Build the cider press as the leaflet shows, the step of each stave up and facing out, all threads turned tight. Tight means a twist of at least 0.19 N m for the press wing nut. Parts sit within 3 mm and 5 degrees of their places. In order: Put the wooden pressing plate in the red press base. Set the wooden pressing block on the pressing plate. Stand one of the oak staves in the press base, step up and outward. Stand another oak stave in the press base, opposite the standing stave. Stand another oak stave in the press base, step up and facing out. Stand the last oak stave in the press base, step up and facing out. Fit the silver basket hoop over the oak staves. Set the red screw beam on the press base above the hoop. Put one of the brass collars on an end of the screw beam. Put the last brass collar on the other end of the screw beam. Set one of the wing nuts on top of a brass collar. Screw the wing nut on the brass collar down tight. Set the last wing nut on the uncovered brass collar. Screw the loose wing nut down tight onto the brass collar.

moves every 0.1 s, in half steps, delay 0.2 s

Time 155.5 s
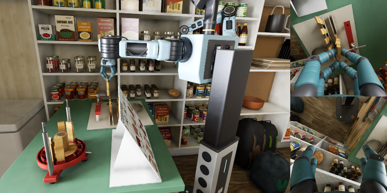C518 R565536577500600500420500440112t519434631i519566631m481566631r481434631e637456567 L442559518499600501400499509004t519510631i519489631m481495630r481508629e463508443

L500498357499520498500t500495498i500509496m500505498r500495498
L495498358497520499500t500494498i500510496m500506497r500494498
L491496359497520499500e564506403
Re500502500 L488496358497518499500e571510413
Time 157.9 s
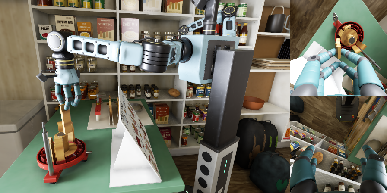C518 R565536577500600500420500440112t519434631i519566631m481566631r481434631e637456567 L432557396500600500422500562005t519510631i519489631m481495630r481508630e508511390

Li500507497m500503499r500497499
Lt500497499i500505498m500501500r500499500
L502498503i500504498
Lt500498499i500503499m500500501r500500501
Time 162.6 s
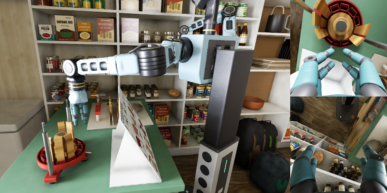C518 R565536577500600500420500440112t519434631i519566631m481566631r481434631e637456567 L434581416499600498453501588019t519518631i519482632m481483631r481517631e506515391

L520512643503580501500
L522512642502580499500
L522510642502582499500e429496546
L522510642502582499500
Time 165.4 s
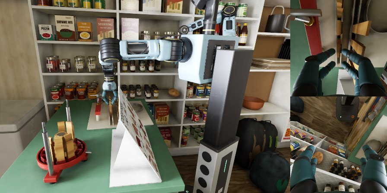C518 R565536577500600500420500440112t519434631i519566631m481566631r481434631e637456567 L445596510500600500597500523011t519513632i519486632m481486631r481514631e463512441

L503500498m500515493
Lt500487494i500520490m500516492r500484492
Lt500486493i500522489m500516491r500484491
Lt500486494i500521489r500484492
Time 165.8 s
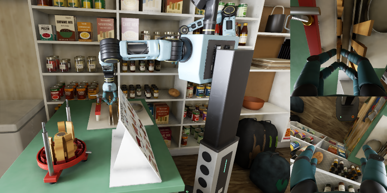C518 R565536577500600500420500440112t519434631i519566631m481566631r481434631e637456567 L445597510500600500597500523004t519510630i519490630m481494629r481506628e463512441

L503490501t500487494m500515492r500485492
L503474501
L502446499500496500500
L501412494500490500500i500520490m500514492r500486492
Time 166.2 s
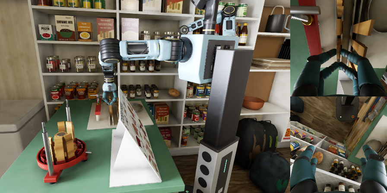C518 R565536577500600500420500440112t519434631i519566631m481566631r481434631e637456567 L445596510500600500597500523003t519509630i519490630m481495628r481505628e463512441

L500392478500486500500
L497390456500482500500
L493406425500480500500
L486428398499478498500
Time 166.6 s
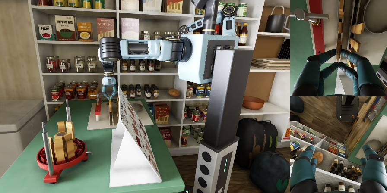C518 R565536577500600500420500440112t519434631i519566631m481566631r481434631e637456567 L445585509500600500596500527003t519509630i519490630m481495628r481505628e464509437

L484448378497476499500
L482462367497476499500
L481468363497476499500
L481472363497476499500e568528415
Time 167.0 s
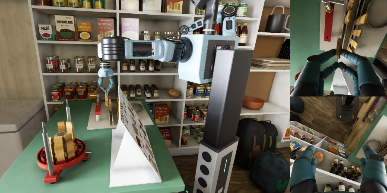C518 R565536577500600500420500440112t519434631i519566631m481566631r481434631e637456567 L442571494500600501592500539003t519509630i519490630m481495628r481505628e470509423

L481472363497476499500
L483472361499476498500
L483472361499476498500
L483472361498476501500e564522452
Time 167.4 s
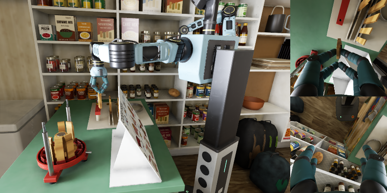C518 R565536577500600500420500440112t519434631i519566631m481566631r481434631e637456567 L439566472500600500586500551003t519509630i519490630m481495628r481505628e481513408

L481470363498476501500t500488495m500513493r500487493e558520461
L481470363497476499500e554510466
L483472361497476499500e547490470
L483472361497476499500i500519490e546472471
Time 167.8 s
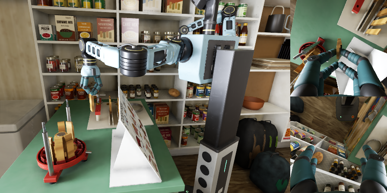C518 R565536577500600500420500440112t519434631i519566631m481566631r481434631e637456567 L435561449500600501578500562003t519509630i519490630m481495628r481505628e492517399

L483472369498478501500e536472478
L485474382498480501500t500489495i500518491m500512494r500488494e526476485
L489488409498484501500e519480489
L494504438497488499500e514480493
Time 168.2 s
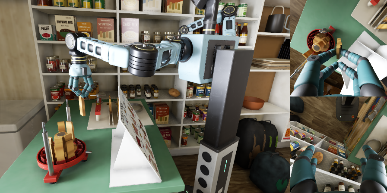C518 R565536577500600500420500440112t519434631i519566631m481566631r481434631e637455567 L432557427500600501569499572003t519509630i519490630m481495628r481505628e500515394

L496512466498492501500e507482495
Li500517492
hold
hold
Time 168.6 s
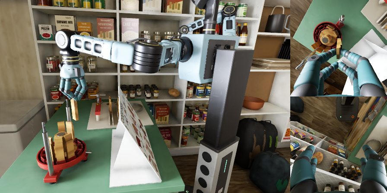C518 R565536576500600500420500440112t519434631i519566631m481566631r481434631e637455567 L430557414500600500563499577003t519510630i519490630m481494629r481506628e502512392

L504498499r500489494
hold
L504502499
L504512499
L506530498500502500500
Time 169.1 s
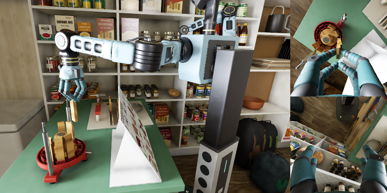C518 R565536577500600500420500440112t519434631i519566631m481566631r481434631e637456567 L430557414500600500563500578003t519509630i519490630m481494629r481506628e503511392

L506560498
L504586499e504514499
L504602499e498514501
L504602499e497516502
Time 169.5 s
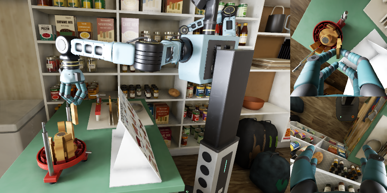C518 R565536577500600500420500440112t519434631i519566631m481566631r481434631e637456567 L430562414500600500563500577003t519509630i519490630m481494629r481506628e503511392

L504584499e497512502
L504560499e497510502
L504544499e497510502
L504536499
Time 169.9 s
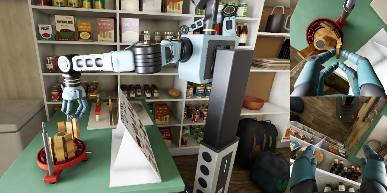C518 R565536577500600500420500440112t519434631i519566631m481566631r481434631e637456567 L430579414501600500563500577003t519509630i519490630m481494629r481506628e503514392

L503532498
L502528499
L502518499
L503508501
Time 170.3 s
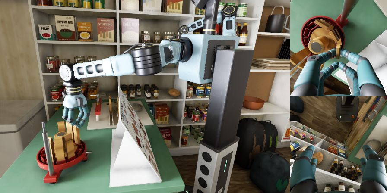C518 R565536577500600500420500440112t519434631i519566631m481566631r481434631e637456567 L430586414500600500563500577003t519509630i519490630m481494629r481506628e502515393

hold
hold
hold
hold
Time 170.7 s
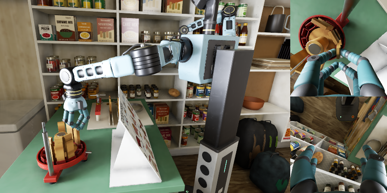C518 R565536577500600500420500440112t519434631i519566631m481566631r481434631e637456567 L430589414500600500563500577003t519509630i519490630m481494629r481506628e502515393

Lt500495498i500509496m500506497r500494497
Lt500501500i500499500m500501500r500501500
Lt500502500i500498500m500498500r500502500
Lt500504500i500496500m500496500r500504500
Lt500505500i500495500m500493501r500506501
Lt500505500i500495500m500492501r500507501
Li500497500m500493501r500506501
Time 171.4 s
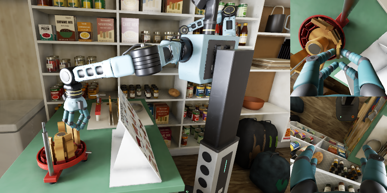C518 R565536577500600500420500440112t519434631i519566631m481566631r481434631e637456567 L430589414500600500563500577009t519512630i519487631m481492629r481508629e502515393

Lm500495501r500505501
L503490501m500497501r500503501
L503476501
L504460502t500500501
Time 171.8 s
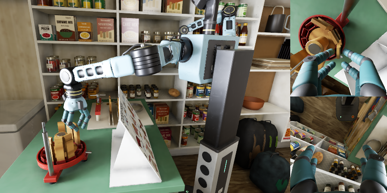C518 R565536577500600500420500440112t519434631i519566631m481566631r481434631e637456567 L430589414500600500563500577018t519517630i519483631m481484630r481515630e502515393

L507450510500504500500
L510454532500508500500
L514470560499510498500e491498504
L519486591499514498500e480502509
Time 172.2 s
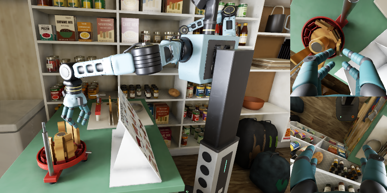C518 R565536577500600500420500440112t519434631i519566631m481566631r481434631e637456567 L430584414500600500564500577018t519517631i519483631m481483631r481517631e503514393

L522496614500516500500e471504515
L525502626500518500500e465502519
L527502632500518500500
L528504633502518499500
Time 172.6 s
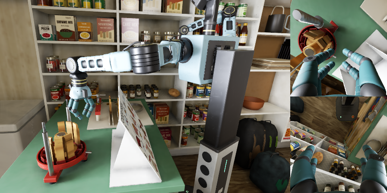C518 R565536577500600500420500440112t519434631i519566631m481566631r481434631e637456567 L432580427500600499569500572018t519517631i519483631m481483631r481517631e500514394

L528504633502518499500
L528504633503518501500
L528502633503518501500e436498551
L530502632502520499500
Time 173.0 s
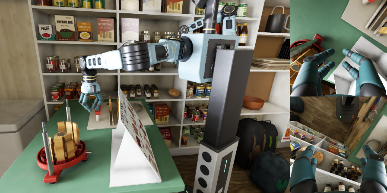C518 R565536577500600500420500440112t519434631i519566631m481566631r481434631e637455567 L436581449500600499576501564018t519517631i519483631m481483631r481517631e492513399

L528502633502520499500
L528502633500518500500
L526504635501518502500
L524504634503518501500
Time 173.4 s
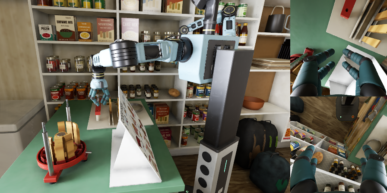C518 R565536577500600500420500440112t519434631i519566631m481566631r481434631e637456567 L440582472500600499583500555018t519517631i519483631m481483631r481517631e480512409

L518504633503520501500
L511502633502518499500
L503502636503518501500e454492624
L496502636503518501500e465492630
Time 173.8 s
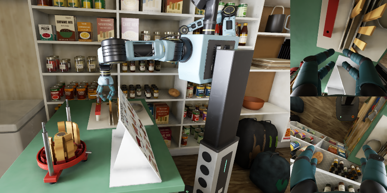C518 R565536577500600500420500440112t519434631i519566631m481566631r481434631e637456567 L444583495500600499589500546018t519517631i519483631m481483631r481517631e469511425

L487502634501520502500e476494635
L480502634501520502500e486498640
L475502633501518502500
L475506623503518501500
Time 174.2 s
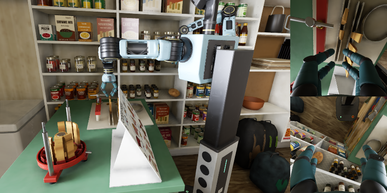C518 R565536577500600500420500440112t519434631i519566631m481566631r481434631e637456567 L443584517501600499593500536018t519517631i519483631m481483631r481517631e463510446

L479512604504516502500
L484522576504512502500
L490530546502510503500
L495528521
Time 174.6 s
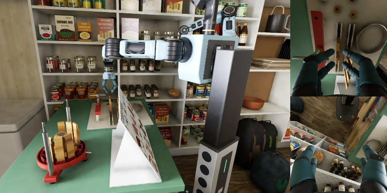C518 R565536577500600500420500440112t519434631i519566631m481566631r481434631e637456567 L439585538501600499596499526018t519517631i519483631m481483631r481517631e463511469

hold
L500508500
hold
hold
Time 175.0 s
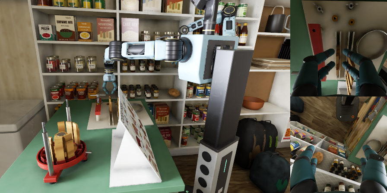C518 R565536577500600500420500440112t519434631i519566631m481566631r481434631e637456567 L438590545500600499597500522018t519517631i519483631m481483631r481517631e465514476

hold
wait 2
L502498496
L501498494
hold
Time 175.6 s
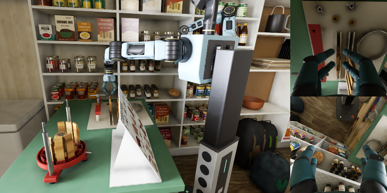C518 R565536577500600500420500440112t519434631i519566631m481566631r481434631e637456567 L438590545500600500598500522018t519517631i519483631m481483631r481517631e465514476

hold
hold
L502508499
L502520499
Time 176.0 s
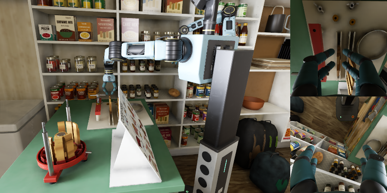C518 R565536577500600500420500440112t519434631i519566631m481566631r481434631e637456567 L437590544500600500597500522018t519517631i519483631m481483631r481517631e465514476

L502530499502500499500
L501532497t500494499i500504500m500504500r500496500
L499524498
L501516497t500495500i500504500m500504500r500496500
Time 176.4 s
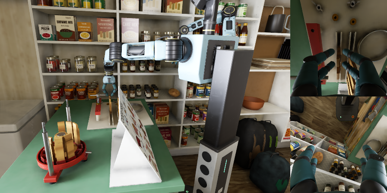C518 R565536577500600500420500440112t519434631i519566631m481566631r481434631e637456567 L437594544500600500598500522018t519517631i519483631m481483631r481517631e466516476

Lt500497500i500504500m500504500r500496500
Lt500498499i500504499m500504499r500496499
Lt500489495i500517493m500517493r500483493
Lt500497499i500505498m500505498r500495498
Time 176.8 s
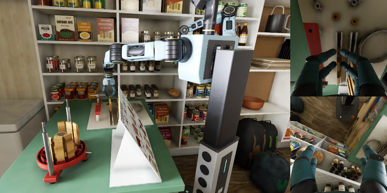C518 R565536577500600500420500440112t519434631i519566631m481566631r481434631e637456567 L437597544500600500597499522006t519511631i519488631m481488631r481512631e466517477

Lt500492497i500513494m500516493r500484493
Lt500498500i500504499m500508497r500492497
L502490499t500501501i500498501m500503499r500497499
L502474499t500504502i500496502m500500501r500500501
L502446499500492500500
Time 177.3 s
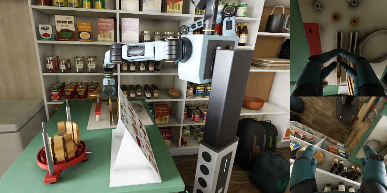C518 R565536577500600500420500440112t519434631i519566631m481566631r481434631e637456567 L437597544500600500597500522000t519507630i519494629m481490630r481510630e466517477

L503414498500480500500
L503388498500468500500i500499501m500502500r500498500
L503374498498460501500m500503500
L500372493497454499500r500497499
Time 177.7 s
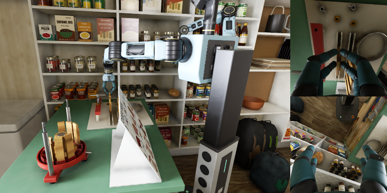C518 R565536577500600500420500440112t519434631i519566631m481566631r481434631e637456567 L437587544500600501596500528003t519510631i519491631m481488632r481512632e465514475

L496374483499452498500m500503499
L487388463499452498500
L479410437500454500500m500503498r500496499e492460450
L466438412500454500500
